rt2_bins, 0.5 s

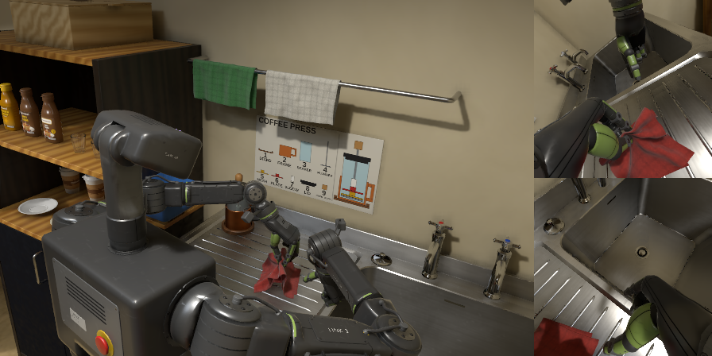R 538 -99 67, 18 61 -77, 37 -77 -53, 60, tips 15 -5 124, 15 96 127, 6 43 75, -10 40 66, -21 39 59. L 568 57 75, 0 0 -100, -35 94 0, 0, tips 18 -38 124, 24 -52 126, 4 -47 124, -11 -43 56, -22 -42 51. Base. Camera -359 -605 832, 72 57 -40, 64 -77 4

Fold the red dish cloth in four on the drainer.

0 136 134 129 120 100 177 131 128 131 128 128 124 128 128 128 127 128 128 128 128 128 128 128 128 128 128 128 128 255 128 128 128 128 128 128 128 128 128 128 128 128 128 128 128 128 128 128
